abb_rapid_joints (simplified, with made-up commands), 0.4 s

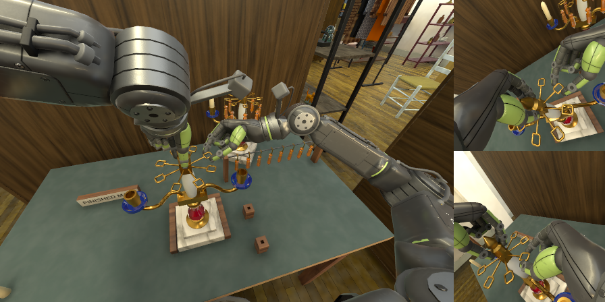R joints 54 55 -42 119 103 -50 49, 409 -64 287, -35 81 -47, 92 39 0, 7, tips 15 31 124, 15 60 125, 6 45 63, -10 43 56, -22 42 50. L joints 142 15 -107 116 99 -76 104, 383 -1 317, 0 0 -100, -99 -14 0, 18, tips 15 -29 127, 22 -64 126, 4 -60 124, -10 -40 66, -21 -39 60. Torso joints 345. Base. Head -15 42. Camera 102 -23 571, 72 -19 -67, -26 -97 0
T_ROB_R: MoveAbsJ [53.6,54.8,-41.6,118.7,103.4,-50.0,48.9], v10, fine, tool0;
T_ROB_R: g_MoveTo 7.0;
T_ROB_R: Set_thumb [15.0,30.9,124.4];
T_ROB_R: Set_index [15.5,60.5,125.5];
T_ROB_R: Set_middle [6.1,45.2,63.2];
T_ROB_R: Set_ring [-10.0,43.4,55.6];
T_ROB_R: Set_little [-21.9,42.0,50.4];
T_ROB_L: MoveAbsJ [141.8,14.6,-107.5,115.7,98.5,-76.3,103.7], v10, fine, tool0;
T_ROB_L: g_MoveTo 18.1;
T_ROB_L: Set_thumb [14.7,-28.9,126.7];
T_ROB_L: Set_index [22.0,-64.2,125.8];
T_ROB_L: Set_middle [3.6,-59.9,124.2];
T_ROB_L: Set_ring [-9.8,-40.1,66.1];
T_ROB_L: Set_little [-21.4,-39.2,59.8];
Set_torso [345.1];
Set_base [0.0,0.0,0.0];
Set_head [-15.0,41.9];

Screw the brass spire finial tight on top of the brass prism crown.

T_ROB_R: MoveAbsJ [53.6,54.8,-41.6,118.6,103.5,-50.0,48.7], v10, fine, tool0;
T_ROB_R: g_MoveTo 0.0;
T_ROB_R: Set_thumb [16.2,45.5,120.2];
T_ROB_R: Set_index [17.5,47.5,121.4];
T_ROB_R: Set_middle [6.1,45.2,63.0];
T_ROB_R: Set_ring [-10.1,43.7,55.5];
T_ROB_R: Set_little [-21.5,42.0,50.3];
T_ROB_L: MoveAbsJ [141.7,14.5,-107.6,115.6,98.4,-76.2,103.7], v10, fine, tool0;
T_ROB_L: g_MoveTo 1.7;
T_ROB_L: Set_thumb [16.7,-62.4,116.0];
T_ROB_L: Set_index [21.0,-51.2,122.9];
T_ROB_L: Set_middle [4.6,-45.9,118.2];
T_ROB_L: Set_ring [-9.9,-40.1,66.3];
T_ROB_L: Set_little [-21.2,-39.2,59.8];
Set_base [-0.1,0.0,0.0];
